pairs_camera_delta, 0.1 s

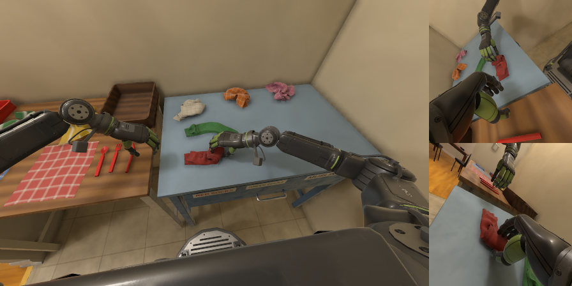R 19 43 637, -37 50 78, -89 -42 -16, 39, tips 15 20 124, 21 74 125, 4 74 126, -13 75 122, -28 77 109. L -253 34 544, 0 62 78, -97 18 -15, 44, tips 15 -17 124, 21 -76 126, 4 -76 125, -13 -77 122, -28 -79 109. Base. Head -8 52. Camera 1374, 0 -61 -79

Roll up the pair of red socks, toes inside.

R: position x=+0 y=+1 z=+1 rotation rx=+0.0 ry=-0.1 rz=+0.0 grip=-10 thumb thumb_x=+0 thumb_y=+5 thumb_z=+0 index index_x=+0 index_y=-5 index_z=+0 middle middle_x=+0 middle_y=-5 middle_z=+0 ring ring_x=+0 ring_y=-5 ring_z=+0 little little_x=+0 little_y=-6 little_z=+0 | L: position x=+0 y=+0 z=+0 grip=+1 thumb thumb_x=-1 thumb_y=+0 thumb_z=+0 index index_x=+0 index_y=+0 index_z=+0 middle middle_x=+0 middle_y=+0 middle_z=+0 ring ring_x=+0 ring_y=+0 ring_z=+0 | base forward=+0 left=+0 turn_left=+0.0
